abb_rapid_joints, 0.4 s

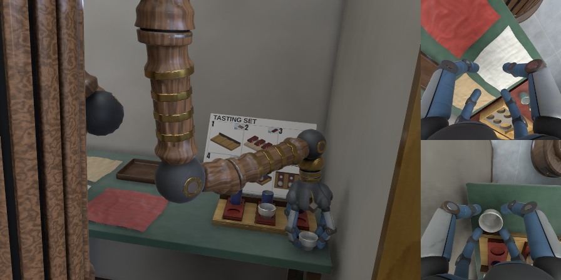R joints -9 4 44 96 -7 -95 -92, 494 -528 37, 2 -11 -99, 56 83 -8, 67, tips 0 -43 179, 44 0 179, 0 44 179, -44 0 179. L joints -73 41 110 129 -40 -107 -46, 448 301 199, 0 -1 -100, -98 -18 0, 79, tips 0 50 179, 49 0 179, 0 -49 179, -49 0 179. Torso joints 560. Base. Camera -587 -576 617, 91 31 -28, 34 -94 6
T_ROB_R: MoveAbsJ [-8.8,4.1,43.5,96.5,-7.0,-94.7,-92.0], vmax, fine, tool0;
T_ROB_R: g_MoveTo 67.3;
T_ROB_R: Set_thumb [0.0,-43.4,179.3];
T_ROB_R: Set_index [44.0,-0.2,179.2];
T_ROB_R: Set_middle [0.1,43.5,179.2];
T_ROB_R: Set_ring [-43.6,0.0,178.9];
T_ROB_L: MoveAbsJ [-72.8,41.5,109.9,128.5,-40.1,-107.1,-46.3], vmax, fine, tool0;
T_ROB_L: g_MoveTo 79.1;
T_ROB_L: Set_thumb [0.0,49.6,179.2];
T_ROB_L: Set_index [49.0,0.0,178.7];
T_ROB_L: Set_middle [0.0,-49.0,178.7];
T_ROB_L: Set_ring [-49.1,0.0,178.7];
Set_torso [559.5];
Set_base [0.0,0.0,0.0];

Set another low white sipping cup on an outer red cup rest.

T_ROB_R: MoveAbsJ [-8.8,4.0,43.5,96.5,-7.0,-94.6,-91.8], vmax, fine, tool0;
T_ROB_R: g_MoveTo 45.1;
T_ROB_R: Set_thumb [0.0,-30.0,179.2];
T_ROB_R: Set_index [30.7,-0.2,179.2];
T_ROB_R: Set_middle [0.1,30.3,179.1];
T_ROB_R: Set_ring [-31.5,0.0,178.9];
T_ROB_L: g_MoveTo 79.4;
T_ROB_L: Set_thumb [0.0,49.6,179.3];
T_ROB_L: Set_index [49.4,0.0,178.8];
T_ROB_L: Set_middle [0.0,-49.4,178.8];
T_ROB_L: Set_ring [-49.4,0.0,178.7];
